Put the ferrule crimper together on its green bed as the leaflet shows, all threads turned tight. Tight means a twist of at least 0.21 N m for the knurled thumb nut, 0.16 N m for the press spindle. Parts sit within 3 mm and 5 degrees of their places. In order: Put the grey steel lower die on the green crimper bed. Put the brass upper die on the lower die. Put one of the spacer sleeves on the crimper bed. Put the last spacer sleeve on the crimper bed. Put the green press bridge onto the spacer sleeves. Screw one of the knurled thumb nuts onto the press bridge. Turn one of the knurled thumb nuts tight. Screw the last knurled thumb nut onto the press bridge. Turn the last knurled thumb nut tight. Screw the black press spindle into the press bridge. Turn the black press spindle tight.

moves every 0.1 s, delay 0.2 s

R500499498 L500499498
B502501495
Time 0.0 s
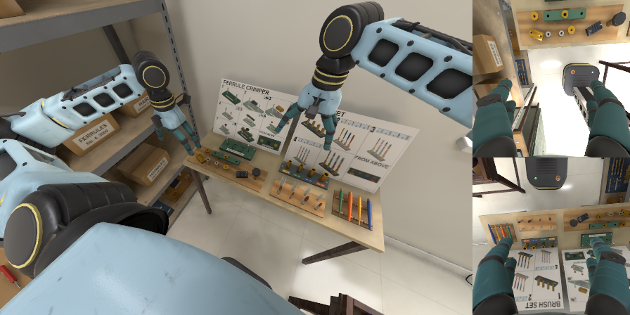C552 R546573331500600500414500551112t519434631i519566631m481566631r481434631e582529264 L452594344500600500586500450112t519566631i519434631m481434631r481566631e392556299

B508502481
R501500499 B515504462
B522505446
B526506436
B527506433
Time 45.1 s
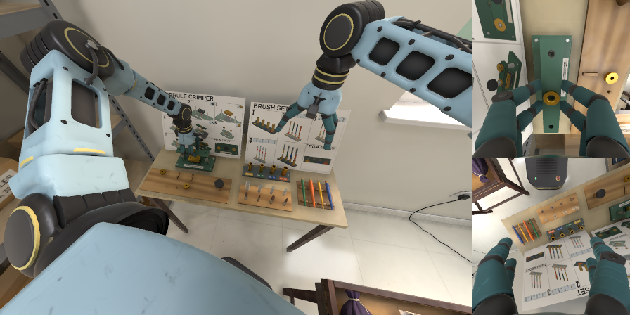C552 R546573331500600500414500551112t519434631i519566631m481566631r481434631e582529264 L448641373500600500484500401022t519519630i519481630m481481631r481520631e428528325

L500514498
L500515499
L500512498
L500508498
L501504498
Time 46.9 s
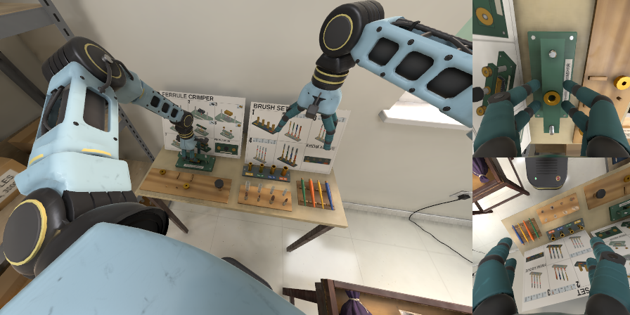C552 R546573331500600500414500551112t519434631i519566631m481566631r481434631e582529264 L447649373500600500484500401035t519526631i519475631m481474631r481525631e429534328

L499484497
L493475495500491500500
L483471491500479500500e483480486
L469475485500462500500e480478483
L456483479500446500500e481480483
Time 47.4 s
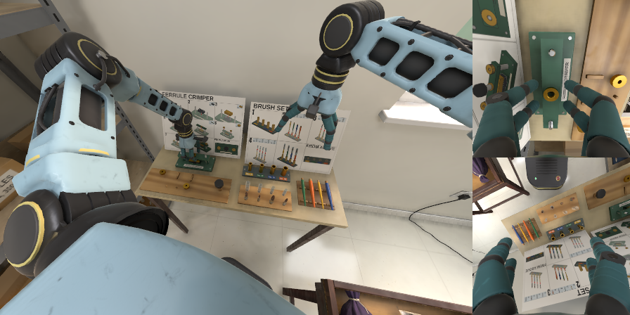C552 R546573331500600500414500551112t519434631i519566631m481566631r481434631e582529264 L447646372500600500486500401037t519527631i519473631m481473631r481527631e428531326

L446495474500434500500e481485484
L441505472499427501500e480493486
L439517471499426501500e479503489
L440530472499426501500e478516493
L447534474500435501500e478522495
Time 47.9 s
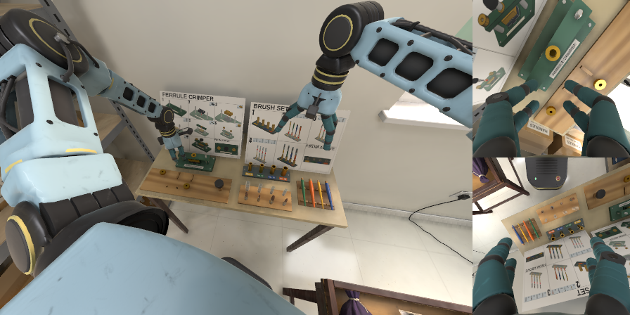C552 R546573331500600500414500551112t519434631i519566631m481566631r481434631e582529264 L431640366501600501551500414037t519527631i519473631m481473631r481527631e420524320

L458530479500448501500e481520495
L472519485500466501500e488515498
L485510491500481501500
hold
hold
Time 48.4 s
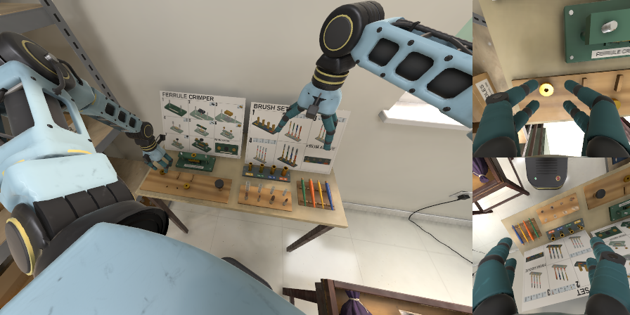C552 R546573331500600500414500550112t519434631i519566631m481566631r481434631e582529264 L413651357500600500597499477037t519527631i519473631m481473631r481527631e412530317

hold
hold
L499502498t500496500i500504500m500505500r500495500
L499504497
L500506497t500496500i500504500m500505500r500495500
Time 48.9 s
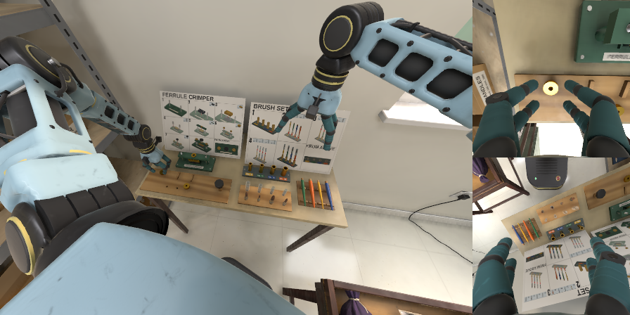C552 R546573331500600500414500551112t519434631i519566631m481566631r481434631e582529264 L411653356500600500599500485037t519527631i519473631m481473631r481527631e412531317

L500506498t500496500i500504500m500505500r500495500
L501507499t500496500i500504500r500496500
L500509499t500499500i500502500m500503499r500497499
L500511498t500495499i500509498m500510497r500490497
L500512499t500498500i500503500m500504499r500496499
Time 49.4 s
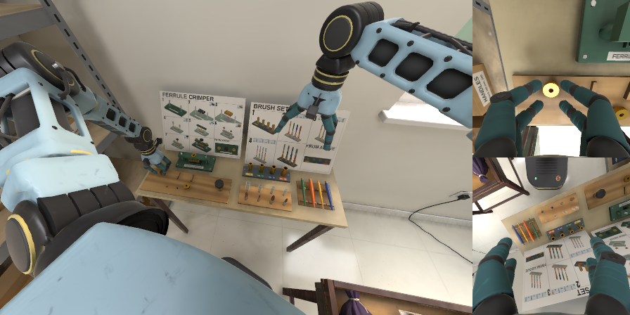C552 R546573331500600500414500551112t519434631i519566631m481566631r481434631e582529264 L411655356500600500599500485025t519520631i519479631m481480631r481520631e412533318

L500510498t500494498i500509497m500510497r500490497e494513499
L500507499t500501501i500498501m500496502r500504502
hold
L501501499r500506502
hold
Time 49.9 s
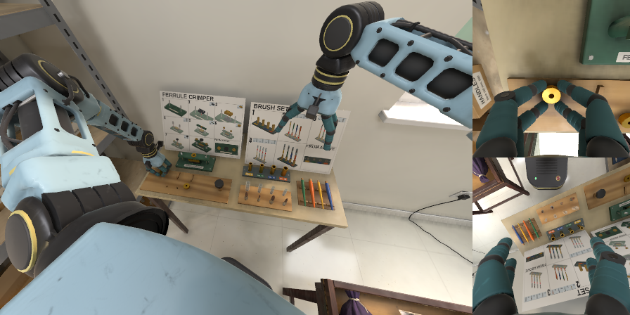C552 R546573331500600500414500551112t519434631i519566631m481566631r481434631e582529264 L410659356500600500599500485016t519517630i519485630m481486630r481514630e410537318

hold
Lm500499500
hold
Lt500495500i500504500m500506500r500495500
hold
Lt500495500i500504500r500495500
Lt500495500i500504500m500506500r500495500
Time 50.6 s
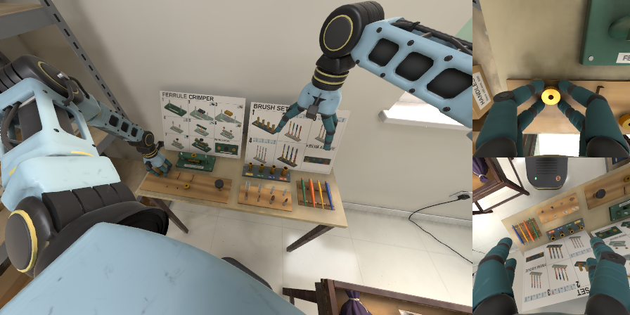C552 R546573331500600500414500551112t519434631i519566631m481566631r481434631e582529264 L411660356500600500599500485018t519517631i519483631m481483631r481517631e410537318

Lt500495500i500504500m500506500r500495500
Lt500495500i500504500m500506500r500495500
Lt500495500i500504500m500506500r500495500
Lt500499500i500504500m500501499r500495500
Li500504500r500495500
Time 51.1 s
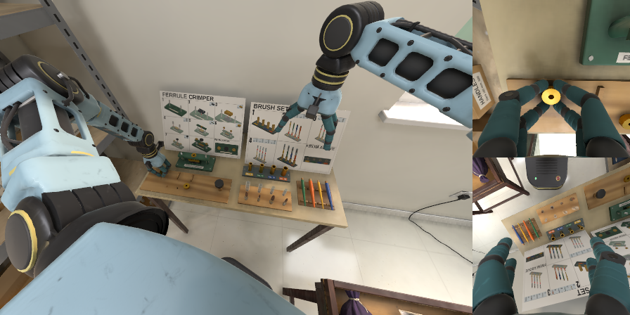C552 R546573331500600500414500551112t519434631i519566631m481566631r481434631e582529264 L411660356500600500599500485005t519510631i519489631m481491632r481510631e410537318

Lt500498499i500501500m500503499r500499499
Lt500495498i500505498m500509497r500495497
Lt500491496i500509495m500514494r500491495
Lt500491496i500512494m500515493r500487494
hold
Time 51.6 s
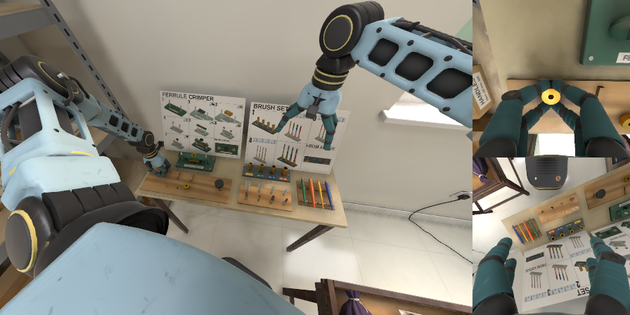C552 R546573331500600500414500551112t519434631i519566631m481566631r481434631e582529264 L411660356500600500599500485000t519507631i519491631m481493631r481507631e410537318

L500496499
L501491499501499500500
L505482502501496500500
L515467511500486500500
L527454522500474500500
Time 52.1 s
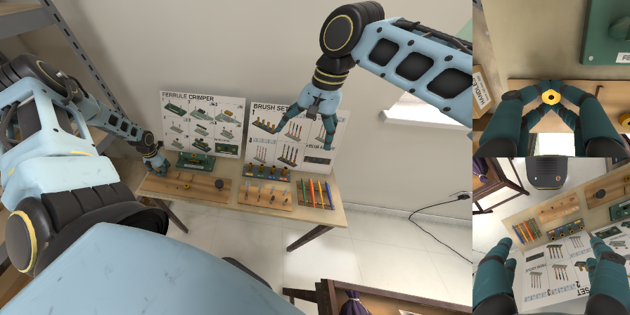C552 R546573331500600500414500551112t519434631i519566631m481566631r481434631e582529264 L411659356500600500599500485000t519506630i519492630m481494631r481507630e410537318

L542448535500460500500e525472507
L551451543500450500500e525482509
L551464542500451500500e523495512
L543479535500457500500e520505514
L529492523500471499500e513509511
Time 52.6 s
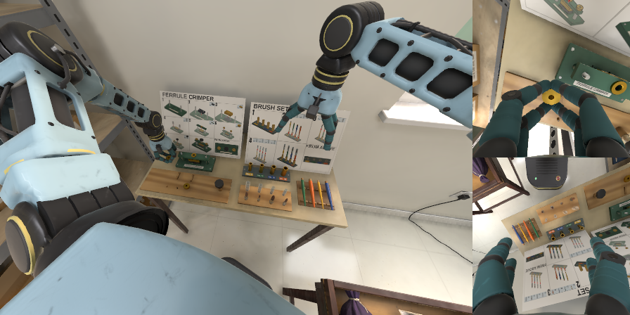C552 R546573331500600500414500551112t519434631i519566631m481566631r481434631e582529264 L423643367500600500596500527000t519506630i519492630m481494631r481507630e417527319

L517501512500483499500e506512508
Le500510504
L503502500
hold
L501499499501500500500
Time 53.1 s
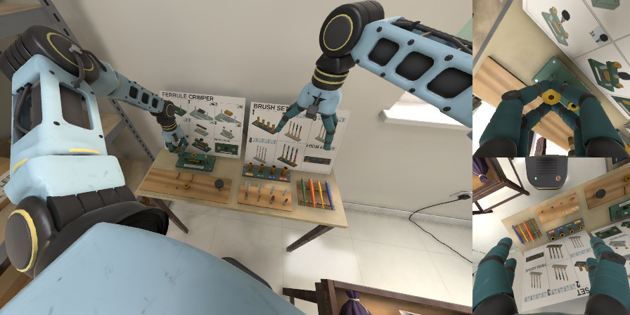C552 R546573331500600500414500551112t519434631i519566631m481566631r481434631e582529264 L432640375500600499583500556000t519506630i519492630m481495631r481507630e421529322

hold
hold
L500501499500495500500t499492496i500512494m500514493r500487493
L500504498500488500500i500513493m500515492r500486492
L501507498500476500500t499491496
L501509498500468500500
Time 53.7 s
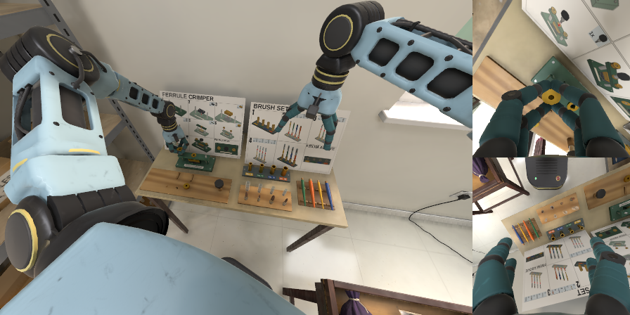C552 R546573331500600500414500551112t519434631i519566631m481566631r481434631e582529264 L432641375500600500582500557000t519506630i519492630m481495630r481507630e421530323

L501509498500467500500i500513494r500485493
L501507498500475500500
L500504498501494500500
L500501498501515500500
L501499498501539500500r500486493e491506498
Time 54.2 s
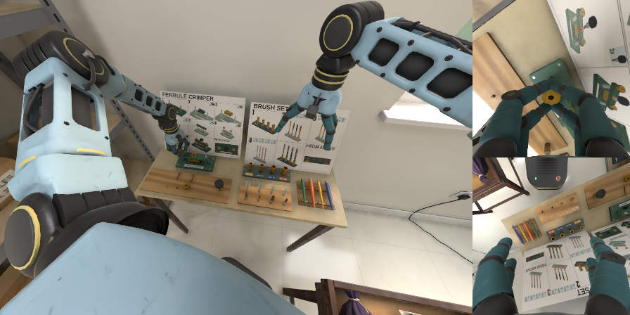C552 R546573331500600500414500551112t519434631i519566631m481566631r481434631e582529264 L432644375500600500558500582000t519504629i519492630m481495630r481506630e424531325

L501500498500558500500
L501499498500570500500t499494497i500512495m500513494r500487494
L501499498500576500500t499493497i500513494m500515493r500486493e483513495
L500499498500578500500
L500499499501579500500
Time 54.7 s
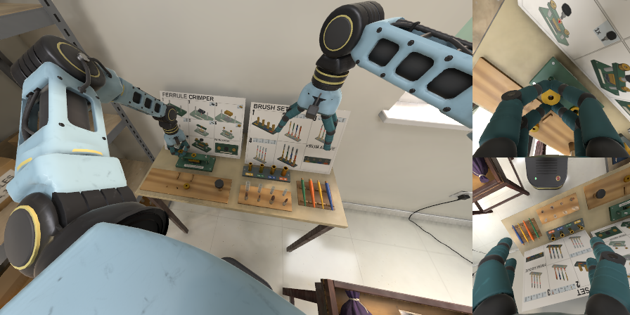C552 R546573331500600500414500551112t519434631i519566631m481566631r481434631e582529264 L432645375500600500588500547000t519504629i519492630m481495630r481506630e421533324

L500499499501579500500i500514493m500515492
L500499499501578500500
L501500499500578500500e490512496
L501500499500578500500
L501500499500579500500
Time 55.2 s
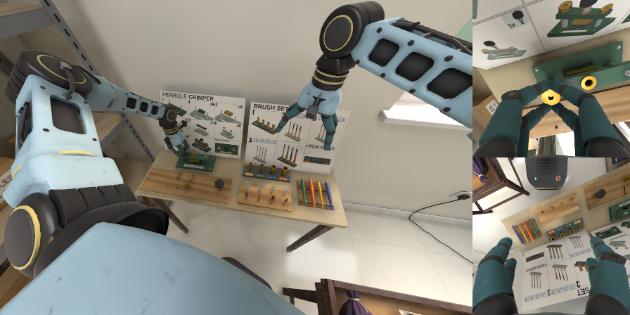C552 R546573331500600500414500551112t519434631i519566631m481566631r481434631e582529264 L432645375500600500586500449000t519504630i519492630m481495630r481506630e414538321

L501499499500579500500
L501499499500579500500
L501499499500579500500
L501499499500578500500
L501499498500578500500
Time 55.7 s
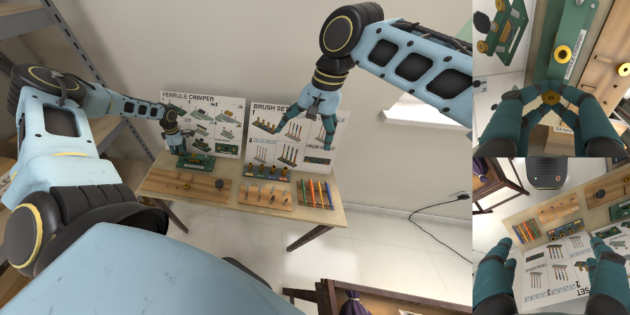C552 R546573331500600500414500551112t519434631i519566631m481566631r481434631e582529264 L432645375500600500500500400000t519504630i519492630m481495630r481506630e410542319

L501499498500578500500t499492496r500487493
L501499497500579500500m500511494
L501499498500579500500e503499502
L501499498500579500500
L501499498500579500500
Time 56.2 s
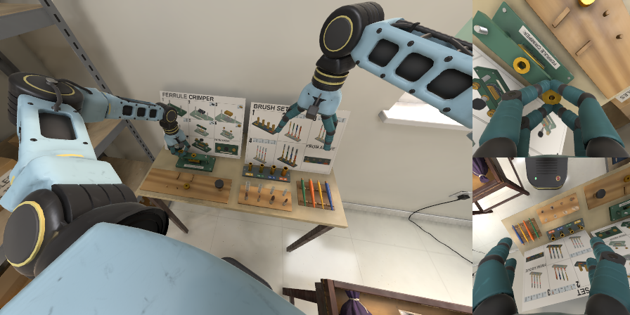C552 R546573331500600500414500551112t519434631i519566631m481566631r481434631e582529264 L432645375500600500414500449000t519504630i519492630m481499629r481505630e408545317

L500499498500579500500e502501502
L500499498500579500500e503498502
L500499498500579500500
L500499498500578500500
L500499499500577500500
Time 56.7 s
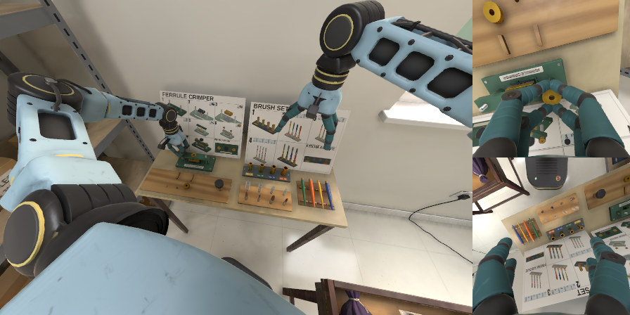C552 R546573331500600500414500551112t519434631i519566631m481566631r481434631e582529264 L433645375500600500413500549000t519504630i519492630m481499629r481505630e408544318

L500499499501569500500
L500499499501558500500
L501499498501539500500
hold
hold
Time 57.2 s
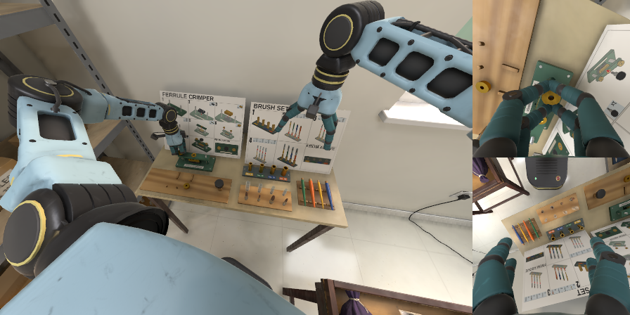C552 R546573331500600500414500551112t519434631i519566631m481566631r481434631e582529264 L432645375500600500490500599000t519501628i519494629m481498629r481504629e407545317

L501498499500503500500
hold
hold
hold
Lt499496498i500511495r500487494
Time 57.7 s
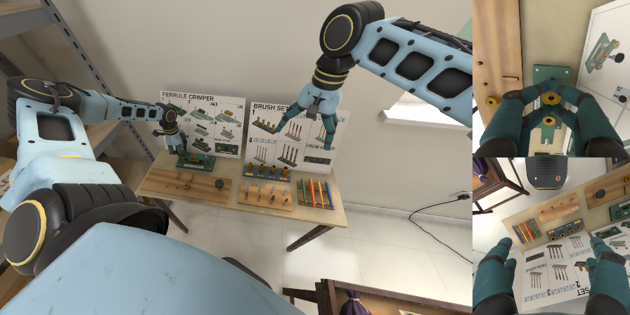C552 R546573331500600500414500551112t519434631i519566631m481566631r481434631e582529264 L433645375500600500509500600000t519501628i519494629m481499629r481505629e407546317

L501499498500496500500t499500499i500507497m500506496r500492496
L501499498500484500500t499508501i500498500m500495500r500503499
L501499498500469500500t499513503i500491502m500487502r500510501
L501498499500451501500t499513503i500490502m500486503r500511502
L501498499500436501500t499512503i500489503m500486503r500512503
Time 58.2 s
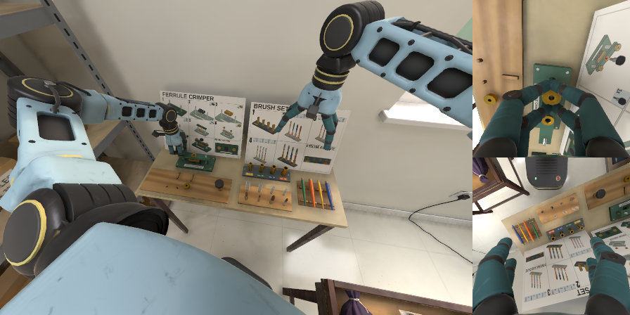C552 R546573331500600500414500551112t519434631i519566631m481566631r481434631e582529264 L433645375500600500501500600000t519505629i519494629m481497629r481505629e407546317

L501498498500426501500i500490502m500490502
L500499498500422500500t500501500i500496501m500497500r500502501e508491505
L500499498500420500500t500498500i500500499m500501500
L499498498500420500500t500497499i500502499r500498499
L499498498500419500500
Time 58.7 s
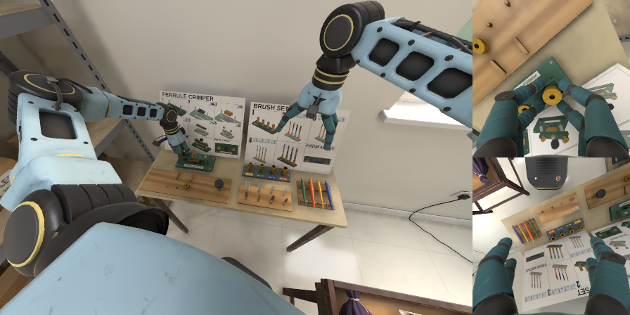C552 R546573331500600500414500551112t519434631i519566631m481566631r481434631e582529264 L433645375500600500433500574019t518518632i519482632m481482632r481517632e408544318

L500498498500419500500
L500498498500419500500i500501500
L500498498500419500500
L500498499500420500500e512491507
L500498498500420500500
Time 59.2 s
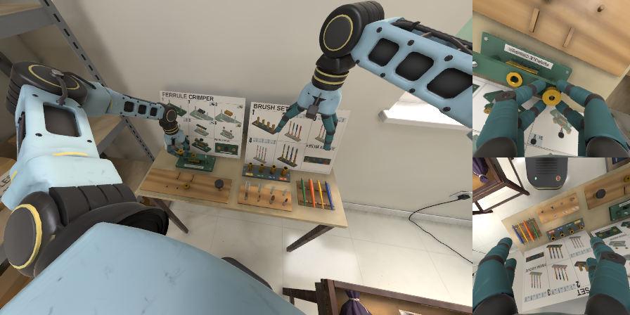C552 R546573331500600500414500551112t519434631i519566631m481566631r481434631e582529264 L432645375500600500406500467014t518515631i519484631m481485632r481515631e411541319

L500498499500420500500
L500498498500419500500e517488508
L500499498500419500500
L500499498500419501500
L501498499500420501500
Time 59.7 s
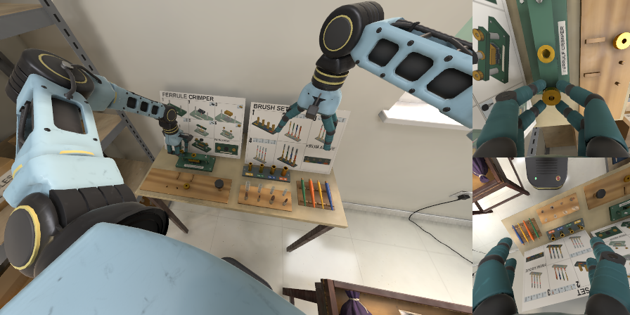C552 R546573331500600500414500551112t519434631i519566631m481566631r481434631e582529264 L432645375500600500483500401014t518515631i519485631m481485632r481515631e415537321

L501498499500420501500
L500498498500420500500e512495505
L500498498501419500500e507497503
L500498498501419500500e503500502
L500499498500419500500e501501501
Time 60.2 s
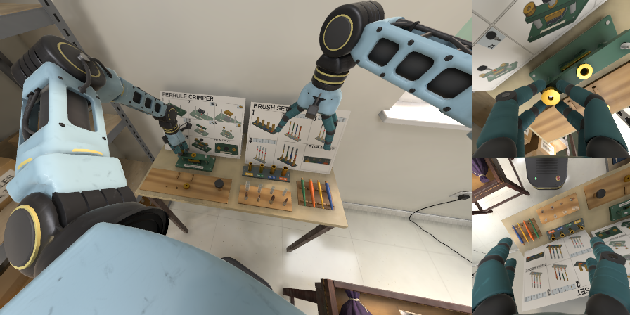C552 R546573331500600500414500551112t519434631i519566631m481566631r481434631e582529264 L432644375500600500578500437014t518515631i519485631m481485632r481515631e421533324

L500499499500420500500e500503501
L500499499500421500500
L500499499500429500500
L500498498500441501500
L501498498500461501500
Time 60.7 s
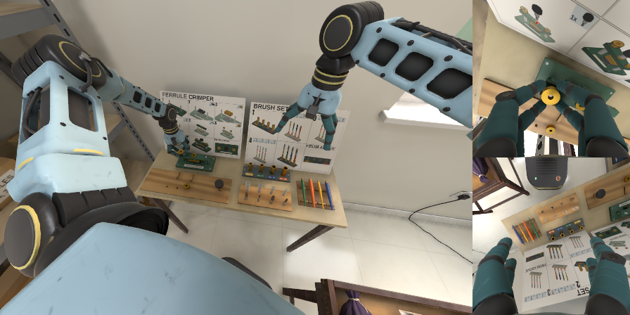C552 R546573331500600500414500551112t519434631i519566631m481566631r481434631e582529264 L432644375500600500596500527014t518515631i519485631m481485632r481515631e422532324

L501498498500478501500
hold
hold
hold
hold
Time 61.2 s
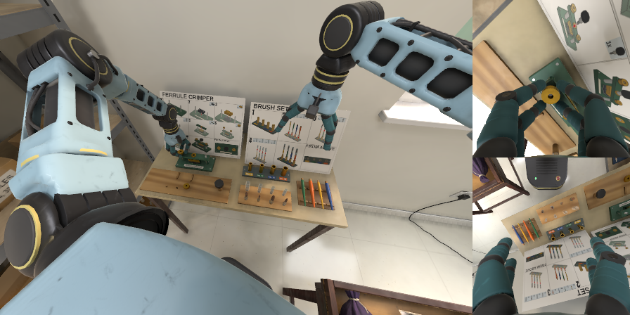C552 R546573331500600500414500551112t519434631i519566631m481566631r481434631e582529264 L432644375500600500568500573014t518515631i519485631m481485632r481515631e425531325

L500499498500501500500t500496500i500504500m500506499r500496500
hold
L500499498500502500500t500496500i500504500
L500499499500504500500t500495500i500504500m500505500r500496500
L500499499500507500500t500495500i500504500m500504500r500496500
L500499498500511500500t500495500i500505500m500504500
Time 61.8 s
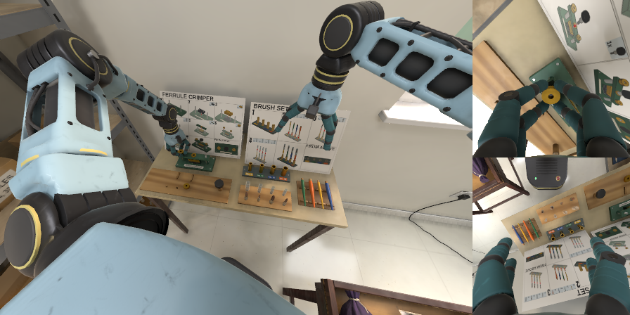C552 R546573331500600500414500551112t519434631i519566631m481566631r481434631e582529264 L432644375500600500569500572007t518511631i519488631m481490631r481511631e425531325

L501499498500521500500t500495500i500499500m500505500r500496500
L501499498500534500500t500496498i500505498m500505498r500495498
L500499498500551500500t500493496i500511495m500510495r500490495
L500499498500566499500t500489494i500520491m500517491r500483492e483511495
L500499498500575499500
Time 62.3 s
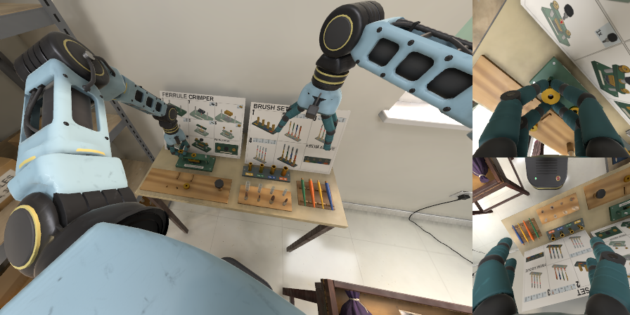C552 R546573331500600500414500551112t519434631i519566631m481566631r481434631e582529264 L432644375500600500582501558001t519506632i519489631m481493631r481508631e424531325

L501498498501580499500r500485493
L501498499501582499500
L501498499501583500500e484514494
L501498499500583500500
L501498499500583500500
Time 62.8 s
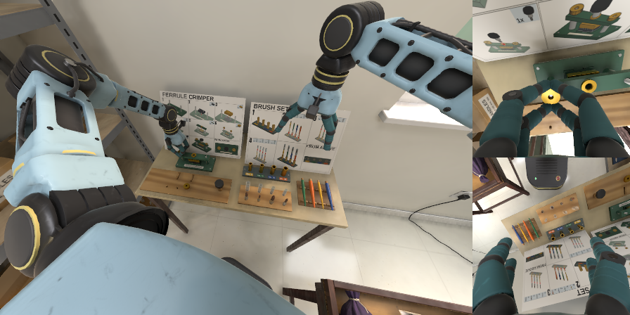C552 R546573331500600500414500551112t519434631i519566631m481566631r481434631e582529264 L433645375500600500591500458000t520504630i519493630m481497629r481504630e416536322

L501498499500582500500
L501498499500582500500e492510496
L501498499500582500500
L501498498500583500500
L501498498500583499500
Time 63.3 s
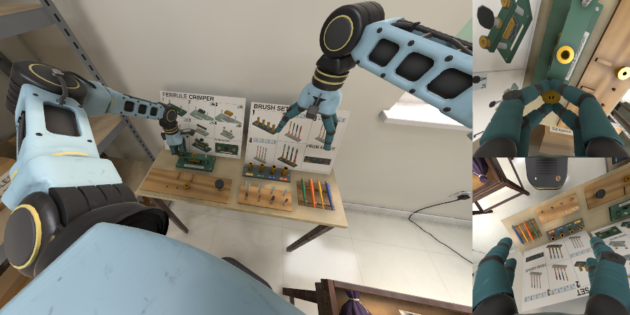C552 R546573331500600500414500551112t519434631i519566631m481566631r481434631e583529264 L432645375500600500516500401000t520504630i519493630m481498629r481505630e411540319

L501498497500583499500
L501499497500583500500i500513493
L501499498500583500500
L501499498500583500500m500511494e501502501
L500498498500583500500e504497503
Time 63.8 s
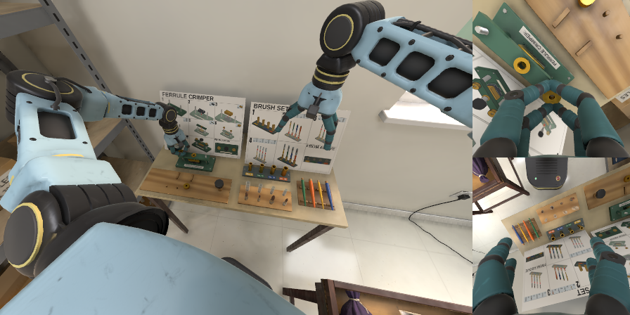C552 R546573331500600500414500551112t519434631i519566631m481566631r481434631e582529264 L433644375500600500420500441000t520501628i519495630m481499629r481506630e408544317

L500498498500583500500
L500498498500583500500
L500499498500583500500e502499501
L500499499500583500500
L500498499500583500500
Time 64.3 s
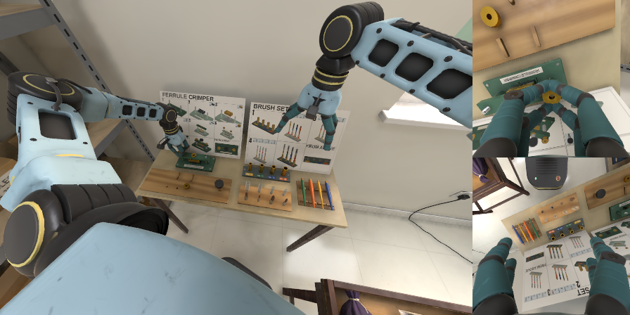C552 R546573331500600500414500551112t519434631i519566631m481566631r481434631e582529264 L432645375500600500416500554000t520501628i519494630m481498629r481506630e408544317

L500498499500581500500
L500498499501572500500
L501498499501560500500
L501498498501540500500
hold
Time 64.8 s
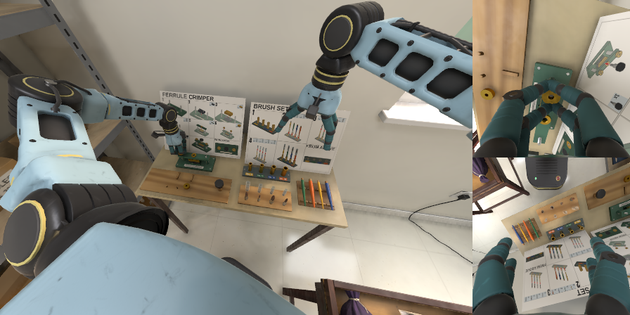C552 R546573331500600500414500551112t519434631i519566631m481566631r481434631e582529264 L432645375500600500504500600000t520500628i519494630m481498629r481505630e408545317

L501498499500510500500
Lt499496499i500513494m500511495r500488494
L501498499500501500500t499495498i500514493m500512494r500487493
Lr500487493
Lm500512493
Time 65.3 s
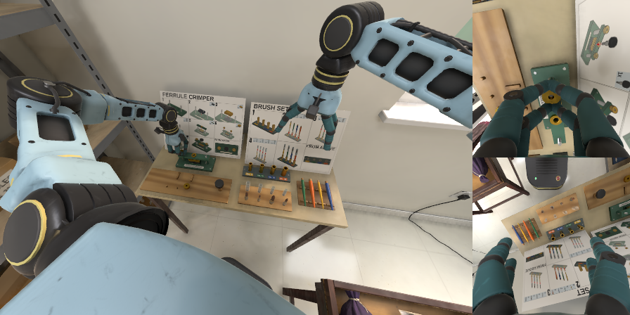C552 R546573331500600500414500551112t519434631i519566631m481566631r481434631e582529264 L433645375500600500531500595000t520500628i519494630m481498630r481505630e407546317

L501499499500498500500t499500499i500509495m500507496r500492496
L501499498500495500500t499508501i500499498m500496499r500502499
L501498499500484500500t499514502i500492500m500488501r500510501
L501498499500469500500t499515503i500490502m500486502r500511502
L501498498500450500500t499513503i500489502m500486502r500512502
L500499497500434500500t499506501i500491502m500489502r500506501
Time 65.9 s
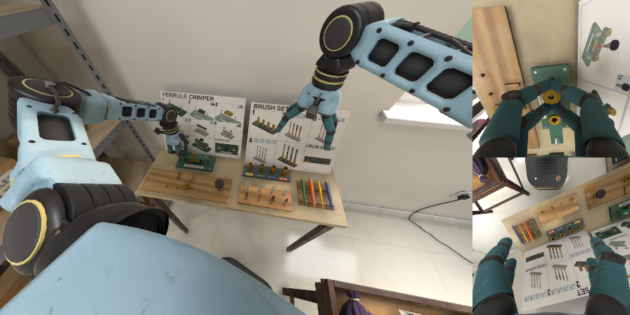C552 R546573331500600500414500551112t519434631i519566631m481566631r481434631e582529264 L433645375500600500526500596000t520505629i519493629m481495629r481506629e407546317

L500498497500423500500t500501500i500493501m500495501r500502500e507493505
L499499497500418501500t500498500i500499500m500501500r500499500
L500499499500417500500t500498500i500502500
L500499498500416500500
L500499499500416500500
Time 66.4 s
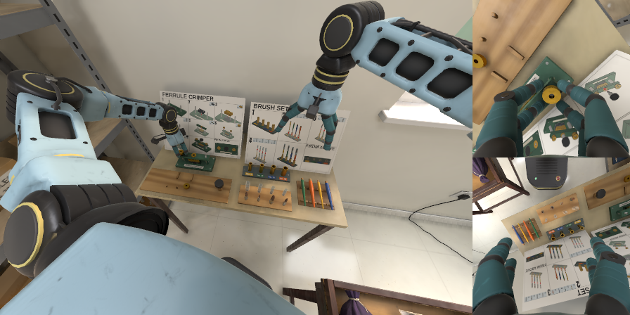C552 R546573331500600500414500551112t519434631i519566631m481566631r481434631e582529264 L432645375500600500439500579018t519516631i519482632m481482631r481516631e408544318

L500498498500416500500m500501500
L500498498500416500500e512491508
L500498498500416500500
L500498498500416500500
L500499498500416500500e515489508
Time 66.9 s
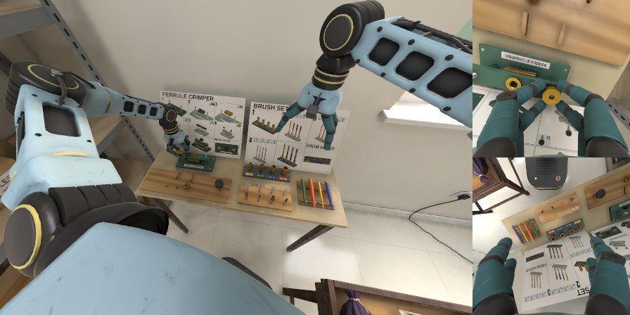C552 R546573331500600500414500551112t519434631i519566631m481566631r481434631e582529264 L433645375500600500402500481015t519515631i519484631m481484631r481515631e411541319

L500499498500416500500
L500499498500416500500e519488509
L500499498500416500500
L500498499500416500500
L500498499500416500500
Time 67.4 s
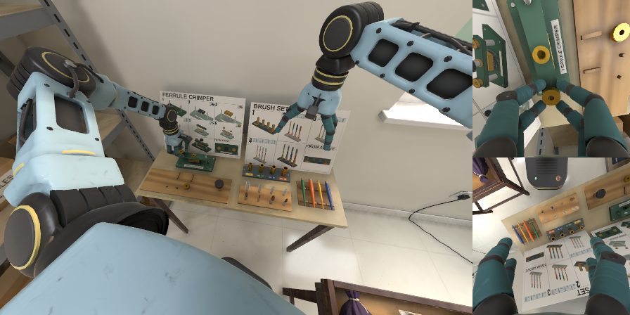C552 R546573331500600500414500551112t519434631i519566631m481566631r481434631e582529264 L432645375500600500473500404015t519515631i519484631m481485631r481515631e416536322

L500498499500416500500
L500498499500416500500e510496504
L500499498500416500500e505499502
L500499498500416501500e502501501
L500499498500416501500e500502500
